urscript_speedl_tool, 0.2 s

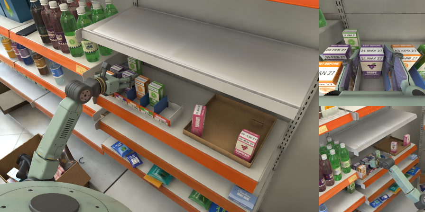R -151 558 815, 58 29 76, 79 1 -61, 58. Base. Camera 1417, -2 67 75, 100 4 0

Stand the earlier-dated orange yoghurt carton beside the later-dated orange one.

speedl(in_tool([0.015, -0.002, -0.082, 0.00, 0.00, 0.00]), a=5)
rq_move(132)
set_base([0.000, 0.000, 0.00])
